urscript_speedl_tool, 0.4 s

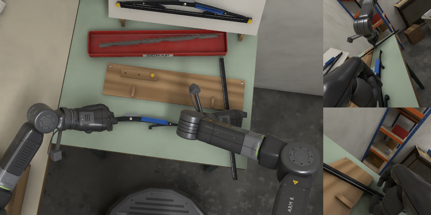R 223 1261 273, 19 96 18, 98 -21 5, 10, tips 17 29 106, 18 65 108, 7 43 74, -10 39 65, -22 40 58. L -154 1205 227, 29 96 3, -95 29 -11, 0, tips 21 -44 80, 17 -48 125, 6 -43 74, -10 -41 66, -23 -38 60. Base. Camera 1272, 0 97 24, 100 0 0

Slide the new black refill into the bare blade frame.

speedl(in_tool([0.008, 0.003, -0.031, 0.04, 0.03, -0.50]), a=5) # right
rq_move(225) # right
set_thumb([0.000, 0.000, 0.000]) # right
set_index([0.000, 0.000, 0.000]) # right
set_middle([0.000, 0.000, 0.000]) # right
set_ring([0.000, 0.001, 0.002]) # right
set_little([0.001, -0.001, 0.003]) # right
speedl(in_tool([0.000, 0.000, 0.000, 0.00, 0.00, 0.00]), a=5) # left
rq_move(255) # left
set_thumb([0.000, 0.000, 0.000]) # left
set_index([0.000, 0.000, 0.000]) # left
set_middle([0.000, 0.000, 0.000]) # left
set_ring([0.000, 0.000, 0.000]) # left
set_little([0.000, 0.000, 0.000]) # left
set_base([0.000, 0.000, 0.000])
